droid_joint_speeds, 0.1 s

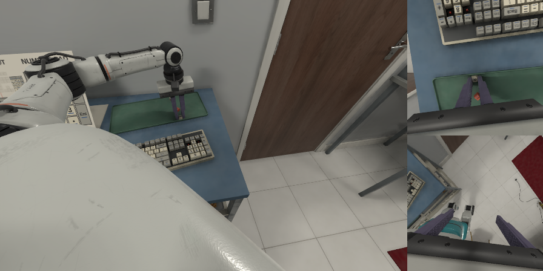R joints 161 40 -116 100 -36 106 -125, 314 -200 1265, 0 0 -100, 0 -100 0, 128. L joints 62 70 -65 84 81 -87 -107, 459 480 867, 0 0 -100, -87 50 0, 17. Torso joints 370. Base. Head 41 49. Camera 129 52 1337, 50 44 -75, 66 -75 0

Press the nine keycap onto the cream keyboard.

[0.01, 0.00, 0.00, -0.01, 0.00, 0.01, 0.00, 0.00, 0.62, 0.11, -0.56, 0.08, 0.23, -0.05, 0.05, 0.93, -0.003, 0.000, 0.000, 0.00, 0.00, 0.00]
